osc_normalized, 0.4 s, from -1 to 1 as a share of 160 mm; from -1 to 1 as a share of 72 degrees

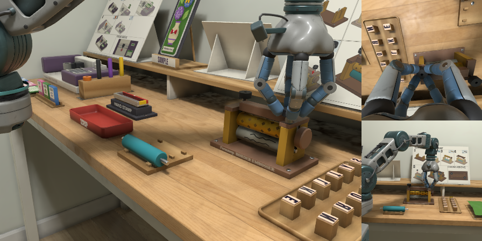R 608 -372 120, 0 0 -100, 82 57 0, 21, tips 0 -21 155, 21 0 156, 0 19 155, -18 0 155. Base. Camera 87 -639 280, 65 69 -32, 73 -69 1

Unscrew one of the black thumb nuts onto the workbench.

[-0.001, 0.001, 0.001, 0.003, 0.000, 0.663, 0.93, 0.000, 0.000, 0.000, 0.000, 0.000, 0.000, 0.000, 0.000, 0.000, 0.000, 0.000, 0.000, 0.000, 0.000, 0.000]
